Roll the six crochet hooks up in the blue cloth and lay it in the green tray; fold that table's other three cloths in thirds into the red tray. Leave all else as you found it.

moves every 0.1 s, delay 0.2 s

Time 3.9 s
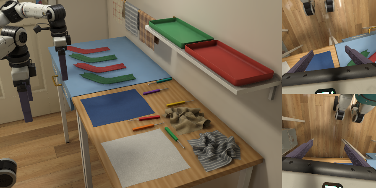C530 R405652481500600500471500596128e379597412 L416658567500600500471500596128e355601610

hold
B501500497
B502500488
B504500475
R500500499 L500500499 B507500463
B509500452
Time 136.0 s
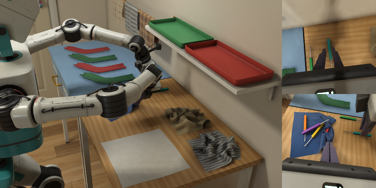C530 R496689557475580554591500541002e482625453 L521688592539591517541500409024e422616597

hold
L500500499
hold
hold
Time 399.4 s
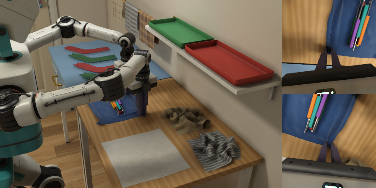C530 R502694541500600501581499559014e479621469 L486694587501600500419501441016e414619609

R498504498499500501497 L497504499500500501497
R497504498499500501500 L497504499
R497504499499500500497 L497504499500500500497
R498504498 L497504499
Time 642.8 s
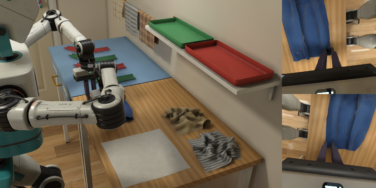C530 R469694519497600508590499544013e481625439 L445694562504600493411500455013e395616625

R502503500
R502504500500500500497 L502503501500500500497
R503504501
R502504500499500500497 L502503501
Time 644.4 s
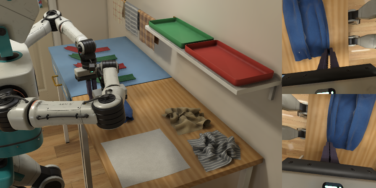C530 R471694520497600508590499543002e481625440 L447694563504600492411500455008e396616625

R503486502 L503483502
R503486502 L504482502
R504486502 L506483503
R507485504 L508482504500501501500
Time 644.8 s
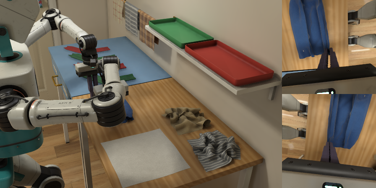C530 R472689521497600508590499543002e481623440 L449687564504600492411500455008e395614624

R509484505 L511481506
R512485506 L514482507500501500500
R514486506499500501500 L515482508500501500500
R515489507 L518485509499501501500
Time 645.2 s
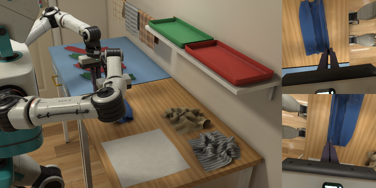C530 R476682523497600508590500543002e480620443 L453679567503600492410499456008e396611623

R516491508500501502500 L520488510
R517493508501501502500 L521491510498500501500e508497493
R518495508500501502500 L521493510498500501500
R517498508499501502500 L521497510499500502500
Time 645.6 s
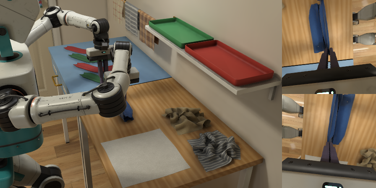C530 R483677526493600507591503542002e480619447 L462673571501599489410497457008e399610620

R516501509499501503500 L520501510499501503500
R514502507499501503500 L518502509499501503500
R511502505499501502500 L515502508499501502500
R506501503499501501500 L509501505
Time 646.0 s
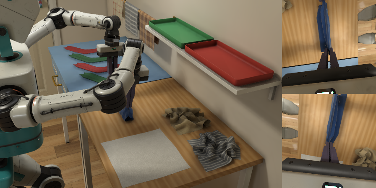C530 R490677530489599506591508541002e481620453 L470673575497599487410491458008e405611616

hold
R500500500
hold
hold
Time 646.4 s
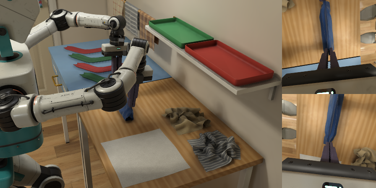C530 R492677531488599505591509540002e481620455 L473673577496599487410491458008e406612615

hold
hold
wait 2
R505502502500500501500 L506502503500500501500
R510504504500501502500 L512504505500501502500
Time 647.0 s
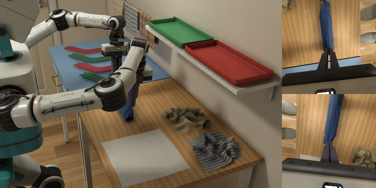C530 R492677531488599505591509540002e481620455 L473673577496599487410491458008e406612615

R512506506 L515507507499501502500
R513507506499501501500 L515508508499501502500
R512508506499501501500 L514510507
R510509504 L513513506
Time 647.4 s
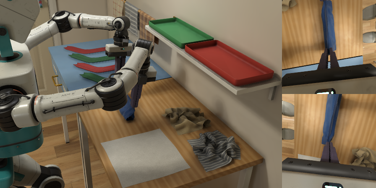C530 R496679533485599505591512539002e480622460 L478675579494599485409488459008e412615611

R508510503500501501500 L510515505500500501500
R507510503499502501500 L508516504
R505510502 L507514504
R503509501 L504513503
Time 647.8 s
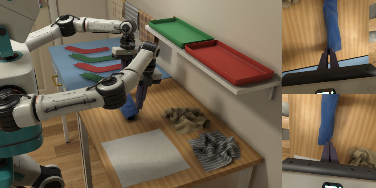C530 R500683535483598504592514537002e480624464 L483681582491598485409486460008e416619607

R503509501 L502512502
R503508501 L502512501
R502507500 L502510501
R501505500 L501507501
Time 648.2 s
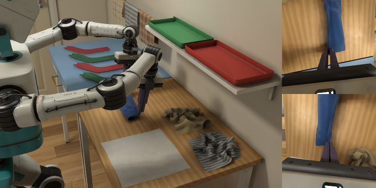C530 R501687536483599504592514537002e480626465 L484687583491598485409486460008e417621607

R501503500
L500501501
hold
hold
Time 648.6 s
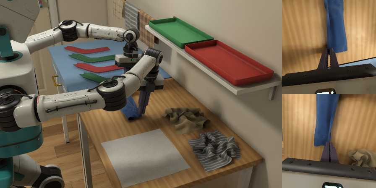C530 R502689536483599504592514537002e480627466 L485689583492599485409486460008e417622607

hold
hold
hold
R500500500500500500510
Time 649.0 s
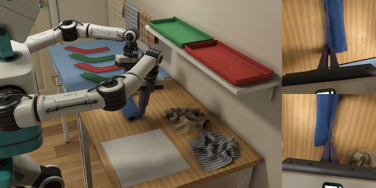C530 R502689536483599504592514537002e480627466 L485689583492599485409486460008e417622607

R500501500500500500508 L500501500500500500504
R501502500500500500516 L500502500500500500510
R501503500 L500503501
R500503500500500500510 L501503500500500500506
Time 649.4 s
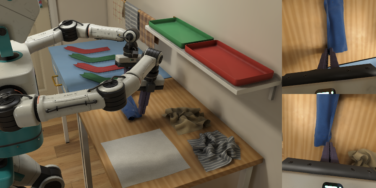C530 R502689536483599504592514537011e480627466 L485689583492599485409486460008e417623607

hold
R501500500
R502497501500499498500 L501497501502500499500
R504495502500498496504 L503494503503501497504
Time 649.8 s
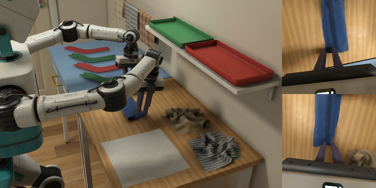C530 R502690536483599504592514536022e480627466 L485690583492599485410486460022e417623607

R505493501500499495500 L504492504504501496500
R505492501500499495506 L503492504504500497506
R503490499499499496500 L500491503503500498500
R499489498499499497506 L496490502503500499506
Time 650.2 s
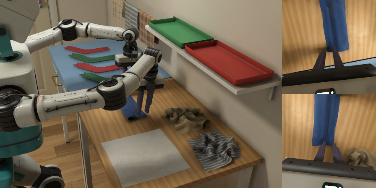C530 R504688536489599504592508538032e480625465 L486688584495599490409492460032e416620608

R496489498499499497500 L494489501503500499500
R495489497499499497506 L493489500503500499506
R495491497499499497500e499489495 L492491500503500499500
R494493497499499497508 L491493500503500499508
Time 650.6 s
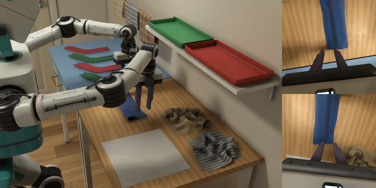C530 R503683536494600503592504540044e480622464 L485683585498600495409496460044e414617609

R491497496499500498500 L489497498
R489501495499500499508 L486500496501500500508e490494508
R488503494 L484502494e489494509
R488503494499500499508 L483503494501500500508
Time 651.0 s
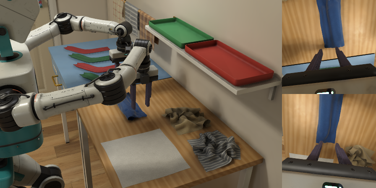C530 R500681534498600501591501540060e480619461 L480681584499600498409498460060e410614612

R489503495 L485504495
R491503496 L488503496500500500500
R495502498500500500500 L493501497
L498500499500500500500
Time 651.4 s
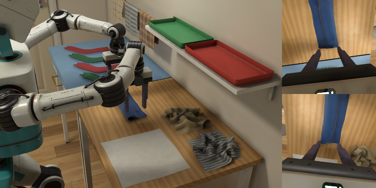C530 R495682531500600500591500540068e480618457 L473682582499600500409499460068e406613616

hold
hold
R498504499501500501500 L498505499499501499500
R497508499503500501497 L497509498497501499500
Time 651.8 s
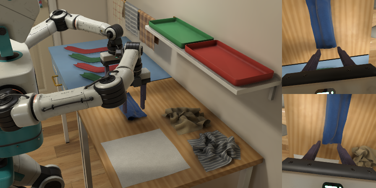C530 R494683531500600500591500540068e480618457 L472682581500600500409500460068e406613616

R497511499503500501500 L497511498497500499500
R497512500503500502500 L497512498497500499500
R497512500 L498512499498500499500
R499510500 L500511500
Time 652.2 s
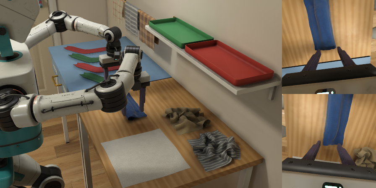C530 R493687531498600504591500540065e481621454 L471687580502600496408500460068e404616619

R500510499 L500510500
R500510500 L499510500
R500508500 L500508500
R500506500 L500506500
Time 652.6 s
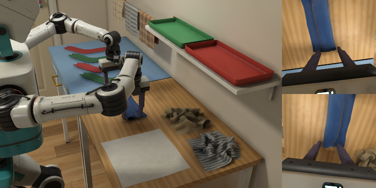C530 R493692530497600505592500540065e481624453 L471692580502600495408500460068e404618620

L500503500
R500501500
hold
L500500500
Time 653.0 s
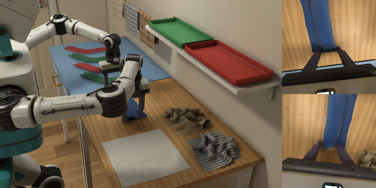C530 R493693531498600505591500540065e481625453 L471693580502600495408500460068e404619620

R500500500500500500495 L500500500500500500493
hold
hold
L501500500
R500500500500500500493 L501500500500500500493
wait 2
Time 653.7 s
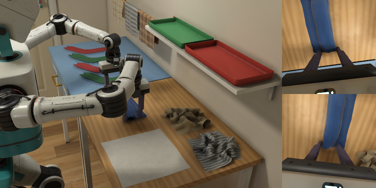C530 R493693531498600505591500540052e481625453 L471693580502600495408500460054e404619620

hold
R500500501500500500493 L500500500500500500494
hold
hold
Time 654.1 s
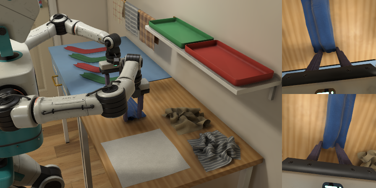C530 R493693531498600505591500540045e481625453 L471693580502600495408500460048e404619620

hold
hold
hold
hold
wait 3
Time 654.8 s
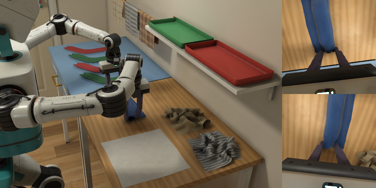C530 R493693531498600505591500540046e481625453 L471693580502600495408500460048e404619620

hold
hold
hold
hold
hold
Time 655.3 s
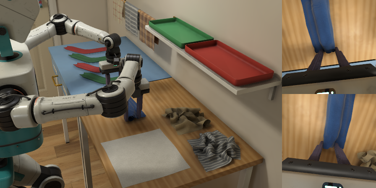C530 R493693531498600505591500540046e481625453 L471693580502600495408500460048e404619620

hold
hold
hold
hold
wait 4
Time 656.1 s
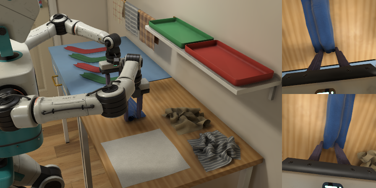C530 R493693531498600505591500540046e481625453 L471693580502600495408500460048e404619620

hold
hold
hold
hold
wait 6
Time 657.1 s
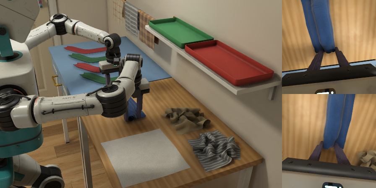C530 R493693531498600505591500540046e481625453 L471693580502600495408500460048e404619620

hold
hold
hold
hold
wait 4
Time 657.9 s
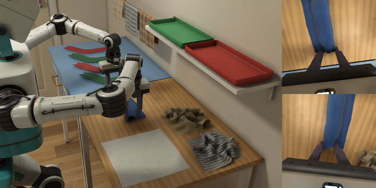C530 R493693531498600505591500540046e481625453 L471693580502600495408500460048e404619620

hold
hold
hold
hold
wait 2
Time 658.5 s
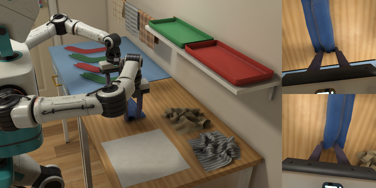C530 R493693531498600505591500540046e481625453 L471693580502600495408500460048e404619620

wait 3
R500500500500500500494 L500500500500500500493
L501500500
R500500500500500500494
hold
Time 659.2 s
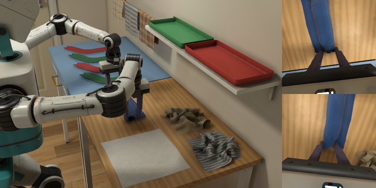C530 R493693531498600505591500540039e481625453 L471693580502600495408500460041e404619620

hold
hold
hold
hold
hold
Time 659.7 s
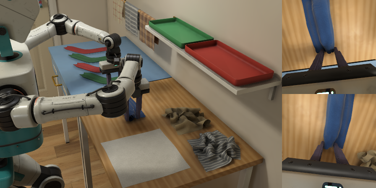C530 R493693531498600505591500540040e481625453 L471693580502600495408500460041e404619619

hold
hold
hold
hold
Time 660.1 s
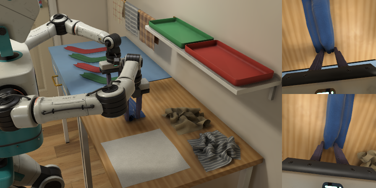C530 R493693531498600505591500540040e481625453 L471693580502600495408500460041e404619619

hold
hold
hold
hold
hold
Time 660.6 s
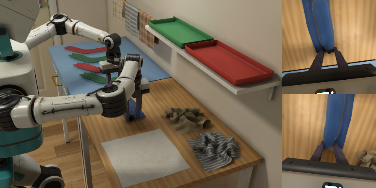C530 R493693531498600505591500540040e481625453 L471693580502600495408500460041e404619619

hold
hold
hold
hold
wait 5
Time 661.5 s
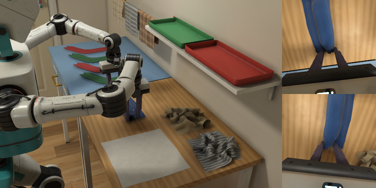C530 R493693531498600505591500540040e481625453 L471693580502600495408500460041e404619619

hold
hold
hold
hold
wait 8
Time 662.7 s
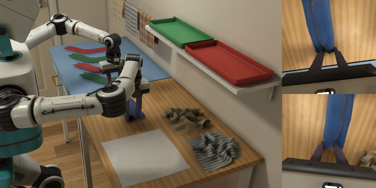C530 R493693531498600505591500540040e481625453 L471693580502600495408500460041e404619619

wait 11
R500500500500500500493 L500500500500500500493
hold
hold
R500501501500500500504 L501500500500500500504
R500501501500500500506
R500500500
R500500499500500500504 L500500500500500500493
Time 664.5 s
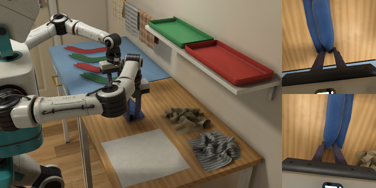C530 R493693531498600505591500540033e481625454 L471693580502600495408500460034e404619619

R500500500500500500504
hold
hold
hold
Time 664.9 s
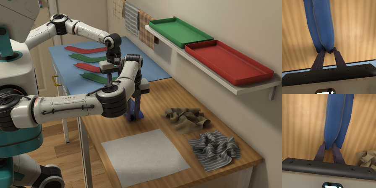C530 R493693531498600505591500540026e481625454 L471693580502600495408500460035e404619619

hold
R500500500500500500493 L500501500500500500493
hold
L501500500
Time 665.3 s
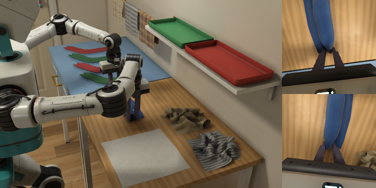C530 R493694531498600505591500540019e481625454 L471693580502600495408500460020e404619619

hold
hold
R501500500500500500494 L500500500500500500493
hold
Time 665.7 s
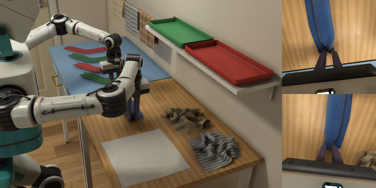C530 R493694531498600505591500540019e481625454 L472694580502600495408500460020e404619619

R500500501
R500500501500500500495 L500500500500500500495
hold
R500500500500500500495 L500501500500500500495
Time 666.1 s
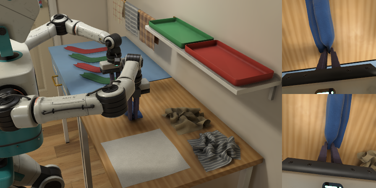C530 R493693531498600505591500540007e481625454 L472693580502600495408500460007e404619619

hold
L500501500
R500501500
hold
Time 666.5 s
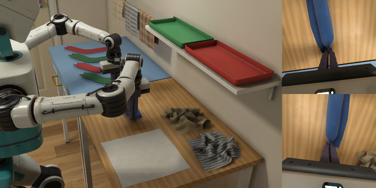C530 R493693531498600505591500540004e481625454 L472693580502600495408500460005e404619619

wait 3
R500496500 L500497500
R500492500 L500492500
R500488500 L501487500
R500485500 L501485500
R500484500 L500485500
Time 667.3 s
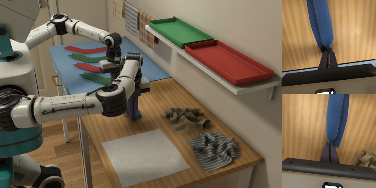C530 R493691531497600505591500540004e481623454 L472691580502600495408500460005e404618619

R500485500 L500485500
R500488500 L500487500
R500490500 L500490500
R500494500 L500495499
